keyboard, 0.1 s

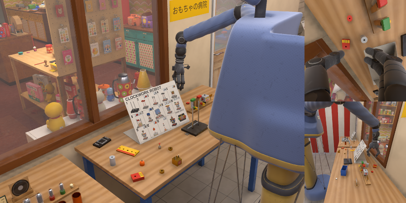R 140 826 2016, -12 99 -4, 28 -1 -96, 58, tips 0 -43 176, 15 38 178, -15 38 178. Base. Camera 1000, -2 42 91, 100 5 0

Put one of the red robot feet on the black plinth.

> a7 f14 w6 x6 thumb 0 1 0
